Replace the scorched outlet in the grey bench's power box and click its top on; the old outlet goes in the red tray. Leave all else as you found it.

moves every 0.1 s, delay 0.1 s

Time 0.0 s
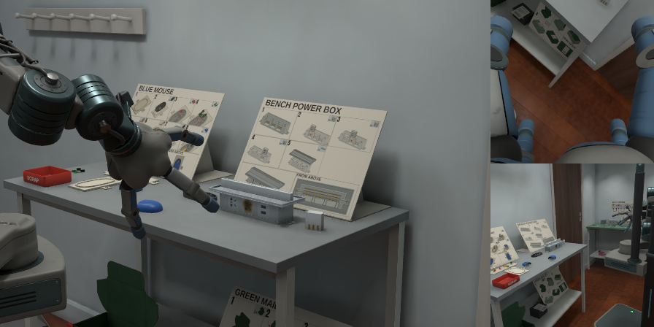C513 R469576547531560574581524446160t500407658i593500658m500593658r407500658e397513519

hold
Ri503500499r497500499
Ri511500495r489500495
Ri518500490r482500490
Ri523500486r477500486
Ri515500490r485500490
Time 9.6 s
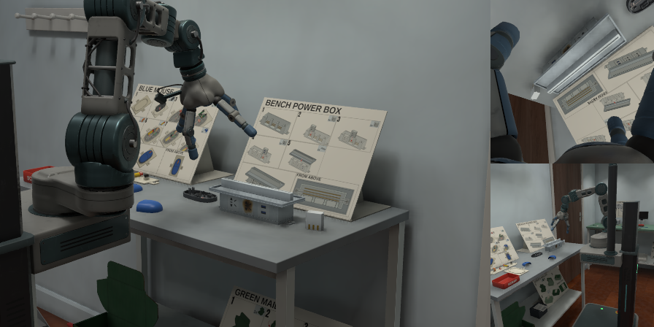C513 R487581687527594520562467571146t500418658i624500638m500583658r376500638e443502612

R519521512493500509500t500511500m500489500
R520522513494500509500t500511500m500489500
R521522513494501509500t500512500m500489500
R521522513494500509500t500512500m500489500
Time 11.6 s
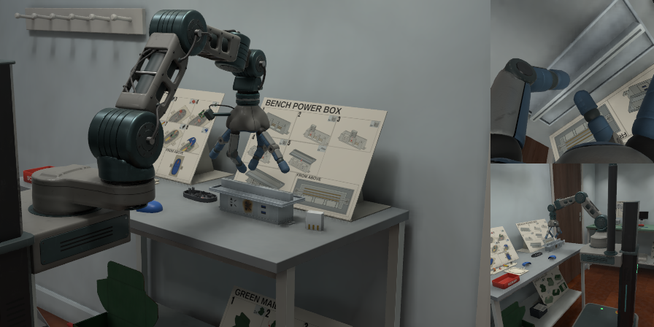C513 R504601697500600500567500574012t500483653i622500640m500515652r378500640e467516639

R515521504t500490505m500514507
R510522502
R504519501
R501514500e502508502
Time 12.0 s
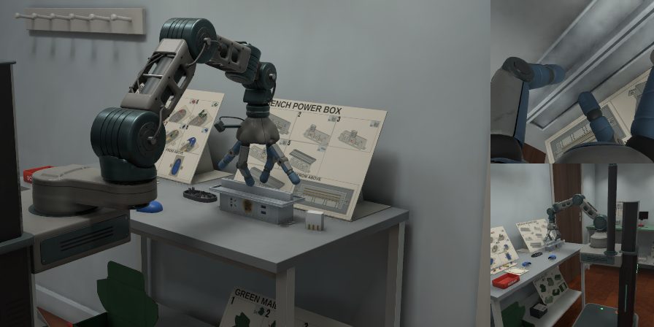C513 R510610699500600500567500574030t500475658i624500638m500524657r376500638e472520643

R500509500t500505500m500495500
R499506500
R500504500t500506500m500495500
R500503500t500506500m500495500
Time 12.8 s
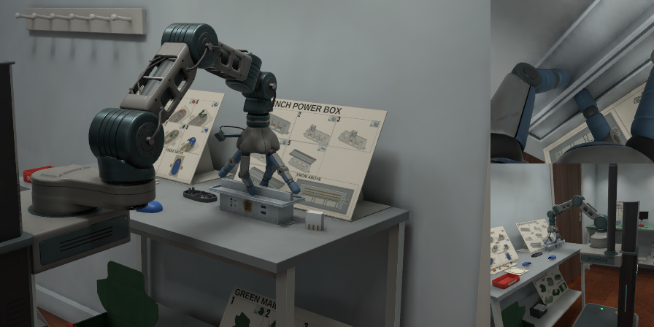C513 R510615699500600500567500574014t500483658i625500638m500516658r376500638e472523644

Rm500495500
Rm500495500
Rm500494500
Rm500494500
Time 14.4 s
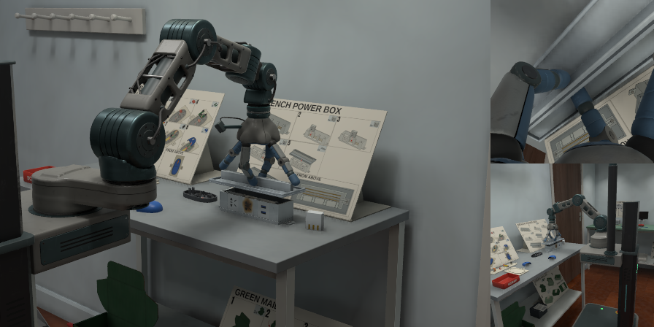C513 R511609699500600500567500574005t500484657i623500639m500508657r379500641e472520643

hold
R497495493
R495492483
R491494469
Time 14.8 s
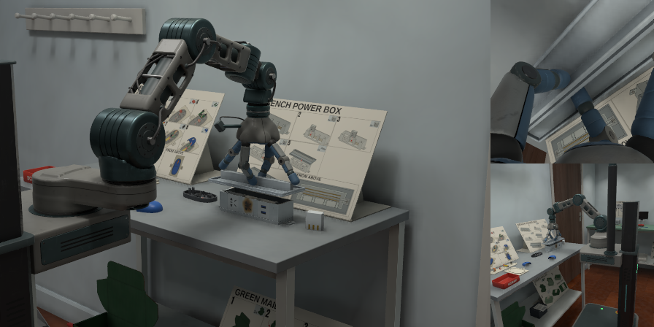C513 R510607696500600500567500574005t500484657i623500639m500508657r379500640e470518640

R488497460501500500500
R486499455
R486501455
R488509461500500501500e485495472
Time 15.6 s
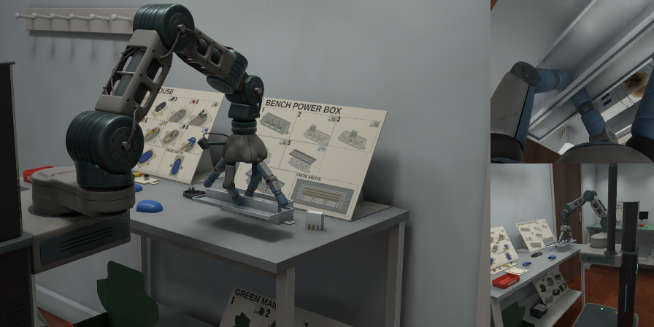C513 R502616669500600502567499574005t500484657i623500639m500508657r379500640e461512621

R500525499
R500517499
R500510500t500527482i495500504m500461465r505500504
R500505500t500510495i498500501m500485491r502500501
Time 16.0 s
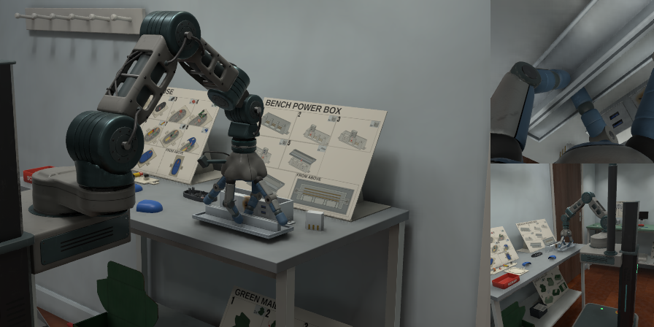C513 R502625669500600502567499574005t500484657i623500639m500508657r379500640e464516625

R500503500t500499500i501500500m500501500r501500500
Rt500497500i499500501m500503500r500500501
R500501500500500500500t500495500m500505500r501500501
Rt500488500i499500500m500517499r499500500
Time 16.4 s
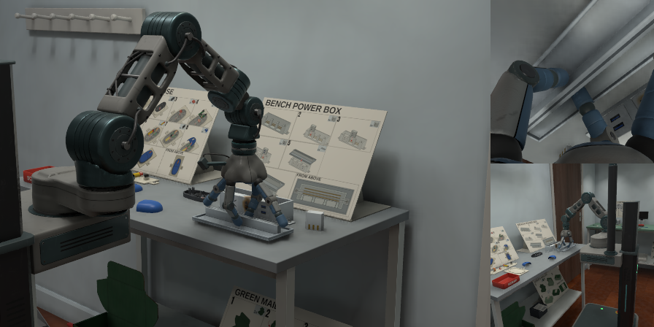C513 R502626669500600502567498574012t500480657i623500639m500511658r378500640e464516625

Rt500489500i501500500m500519499r499500499
Rt500491500m500513499r498500498
Ri499500501m500503500r499500499
R500495500t500496501i500500501
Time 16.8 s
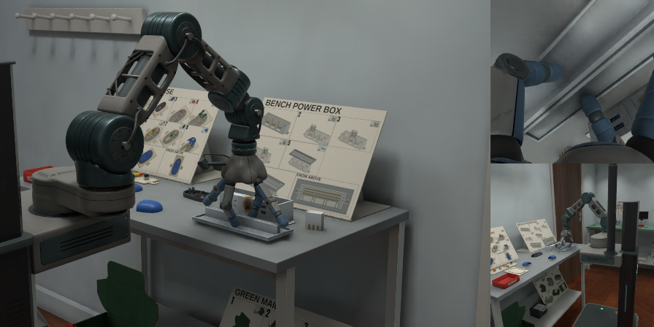C513 R502626669500600502567498574038t500470657i624500638m500527657r376500639e464517625

R500486500m500498501
R500474502t500503501
R500466505t500507500m500499500
R500467515t500507500
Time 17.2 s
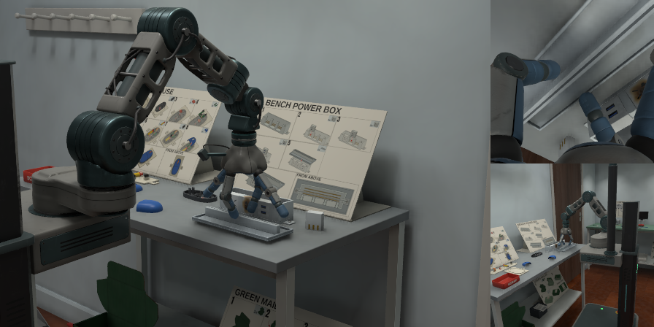C513 R502619669500600502567498574037t500469658i624500638m500526658r376500638e463514623

R500476529499500500500
R500488541
R500497546e510514532
R500501542499500500500
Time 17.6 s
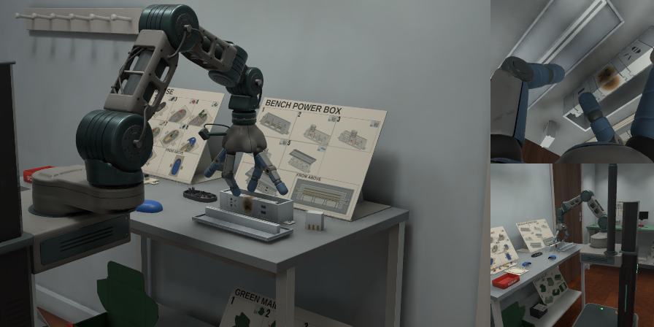C513 R502610682500600501567499574031t500475658i624500638m500525657r376500638e463513627

R500502532499500500500
R500502520
R500501508
hold
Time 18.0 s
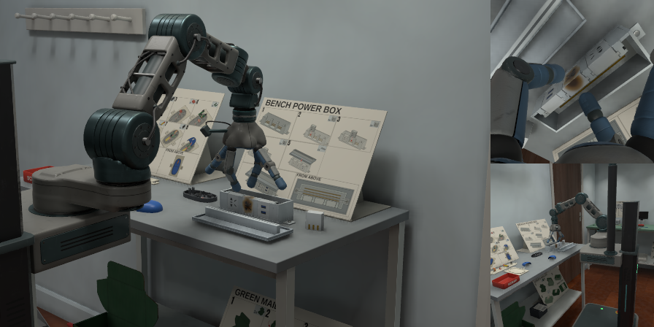C513 R502611694500600500567500574031t500475658i624500638m500525657r376500638e466518638

R501500500
hold
R501501500t500501500m500499500
R506504501
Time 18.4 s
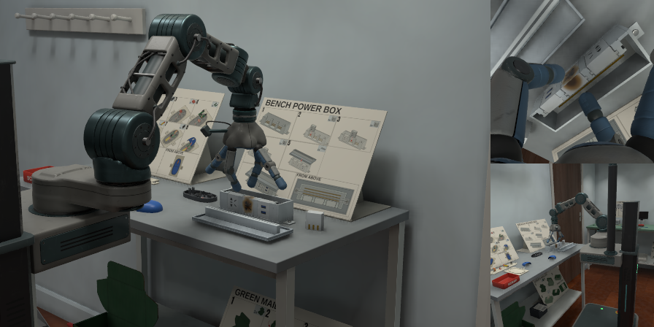C513 R502611694500600500567500574031t500475658i624500638m500525657r376500638e466518638

R511509501
R512513502
R508515501
R504516501
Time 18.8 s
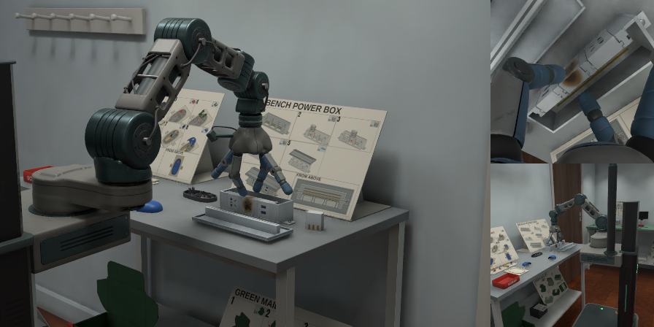C513 R506616695500600500567500574030t500476658i624500638m500524657r376500638e469520640

R501515501
R500513500
R500511500t500505500m500495500
R500508499
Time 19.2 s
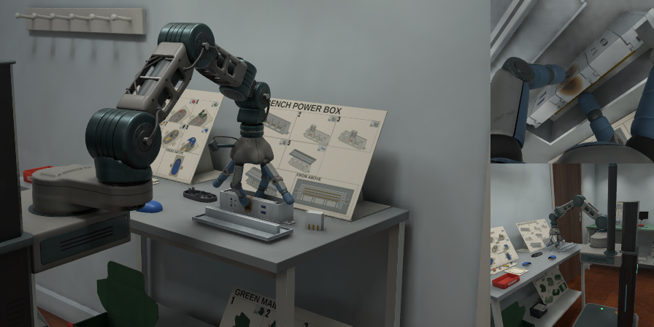C513 R506621695500600500567500574029t500476658i624500638m500524657r376500638e470522642

R500504500t500506500m500495500
R500501500t500506500m500495500
Rt500506500m500495500
Rt500500499m500495500
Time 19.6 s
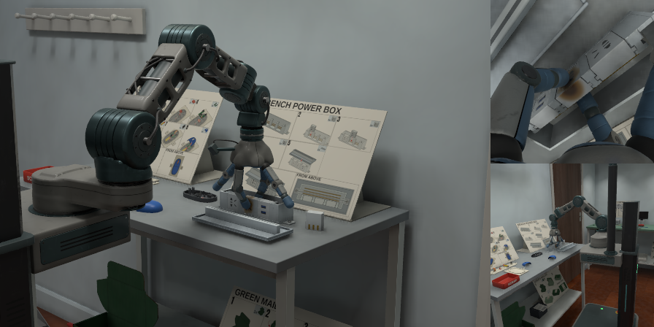C513 R506623695500600500567500574017t500482658i624500638m500519658r376500638e471523642

Rt500503498i499500501m500497498r502500501
Ri498500502r504500504
Ri497500503r505500505
R500499500
R500493500
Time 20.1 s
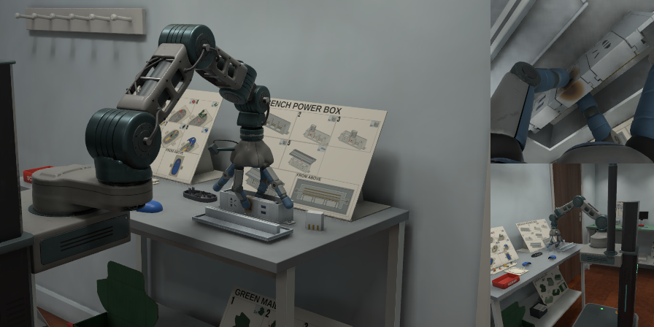C513 R506623695500600500567500574017t500482658i622500640m500518657r379500641e471523642

R500483500i498500501r500500499
R500474500
R500469500i498500501
R499467501i496500503
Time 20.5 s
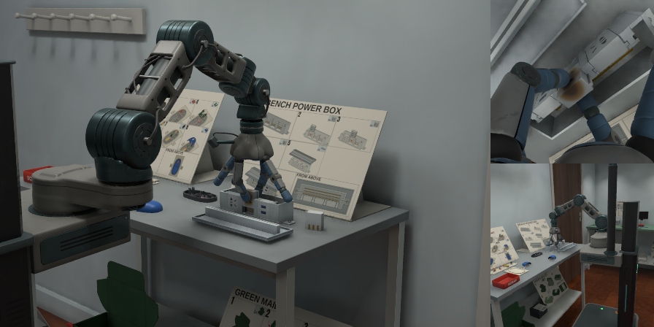C513 R506616695500600500567500574017t500483658i620500642m500518657r381500643e470520641

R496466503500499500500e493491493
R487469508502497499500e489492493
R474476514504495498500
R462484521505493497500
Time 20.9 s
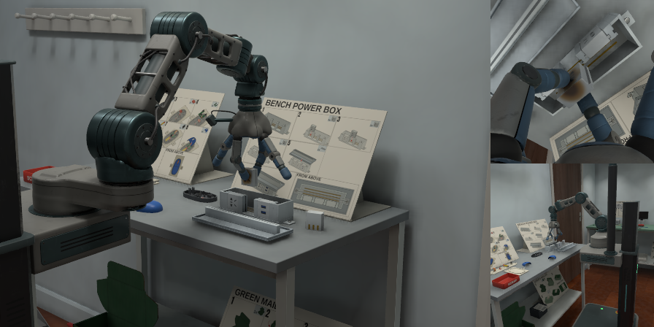C513 R504603697501600502566498575017t500483658i616500644m500519657r380500642e466516637

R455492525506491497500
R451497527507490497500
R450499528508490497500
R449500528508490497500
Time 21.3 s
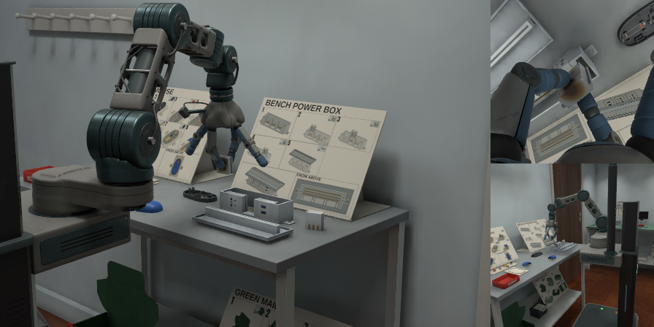C513 R484598708505599512555487583017t500483658i616500645m500519657r380500642e455511636

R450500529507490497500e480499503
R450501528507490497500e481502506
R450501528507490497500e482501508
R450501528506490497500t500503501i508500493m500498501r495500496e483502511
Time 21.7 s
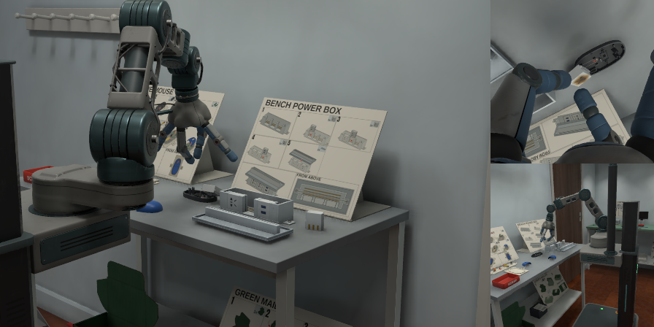C513 R466598719507597522543477587012t500485657i616500645m500516656r380500642e449511638

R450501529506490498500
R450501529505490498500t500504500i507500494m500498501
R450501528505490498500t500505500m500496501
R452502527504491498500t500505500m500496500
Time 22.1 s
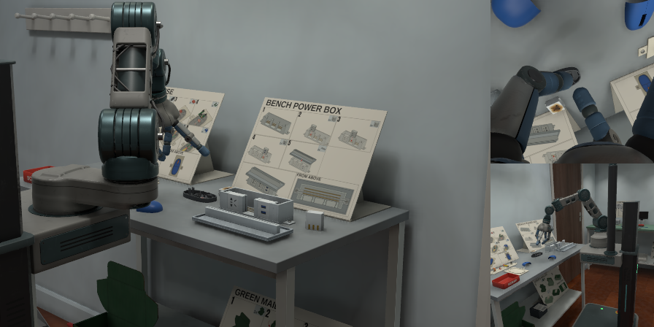C513 R444599731507595531529468590007t500488657i623500639m500514657r377500639e442512644

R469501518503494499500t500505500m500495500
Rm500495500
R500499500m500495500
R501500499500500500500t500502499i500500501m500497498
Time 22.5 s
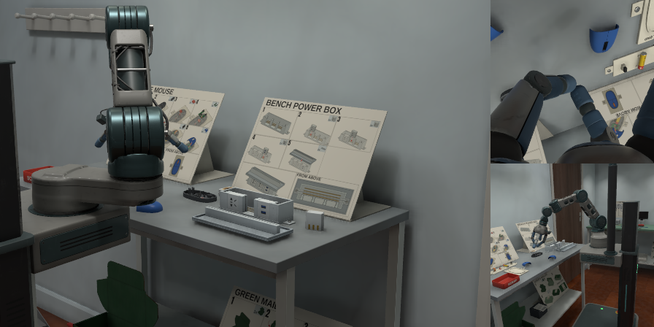C513 R431599739506593535520464591000t500493658i624500638m500510658r376500638e438513650

R506502502499495498500t500492502m500508501
R516505504497489496500t500460506m500539505
R528508506496481493500t500434502m500562503
R538512507494474491500t500438496m500563497
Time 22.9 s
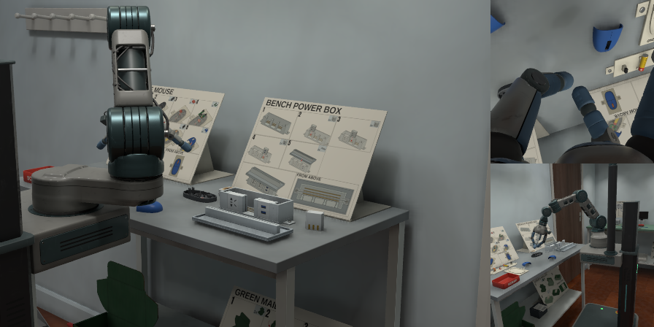C513 R434600740506594534512465593019t500481661i624500638m500519660r376500638e439514651

R543513508493470490500t500462493
R545513510493469489500
R545514509494469489500
R544513509494469489500m500502499
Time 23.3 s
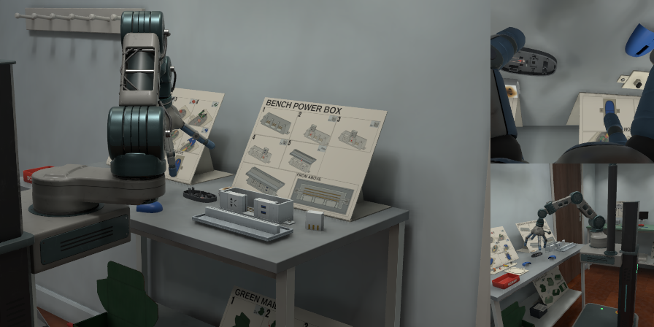C513 R451605743507596527469476592141t500420658i624500638m500580658r376500638e446517658

R544513509494470489500t500499500i500500499e515516516
R543513509493470488500e514515518
R537511507495475490500e512511515
R527509506496481493500
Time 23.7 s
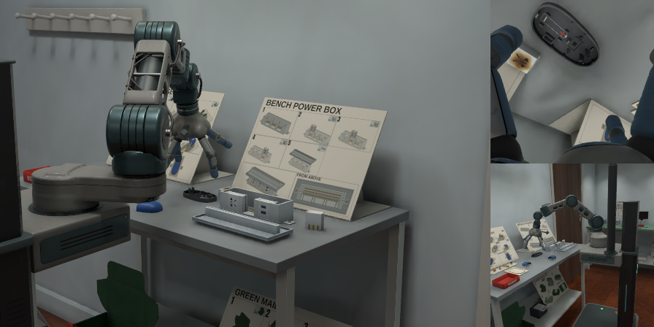C513 R472611747511597522426494567145t500418657i624500638m500582657r376500638e454523667

R516504503498489495500
hold
R500500500500499499500
hold
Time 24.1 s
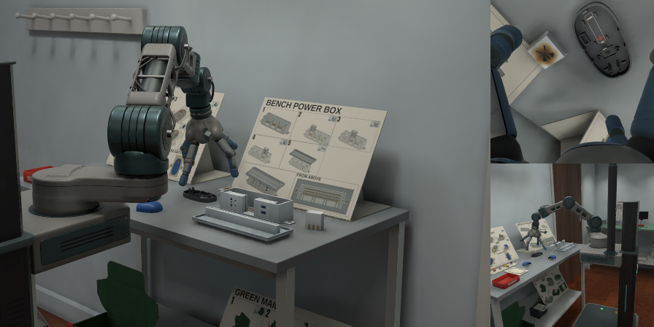C513 R478613748514597521417500556145t500418657i624500638m500582657r376500638e456525669

R500500500
R501502501t500506500m500495500
R504506504497500502500
R509510507494500504500t500506500m500495500
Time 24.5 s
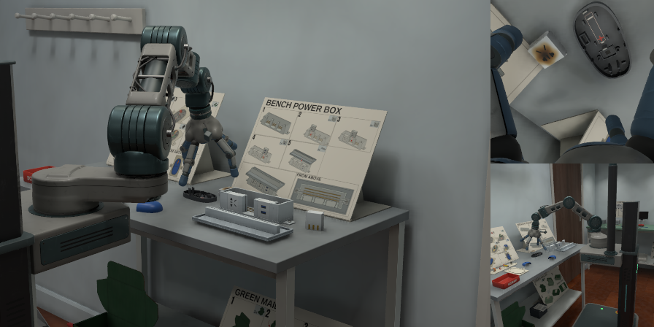C513 R478613748514597521417500556143t500419657i624500638m500581657r376500638e456525669

R513515510492500506500t500505500m500495500
R514519510491500506500m500496501r501500500
R511519508493499505500t500502500m500498500r500500499
R507518505496499503500t500503501m500496501r501500501
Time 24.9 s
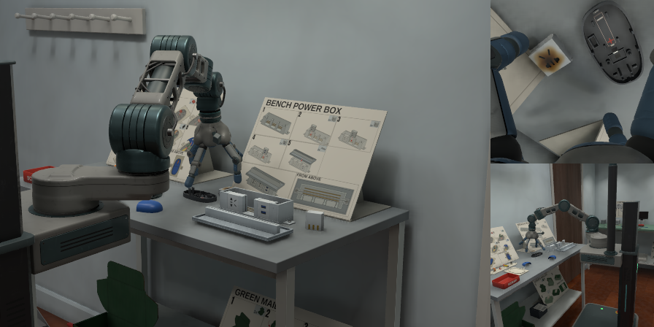C513 R483620752506599508417500556128t500427657i624500638m500574658r377500639e462533681

R503516502t500501500m500499500r499500500
R501514501m500499500
R500514500
R500511499
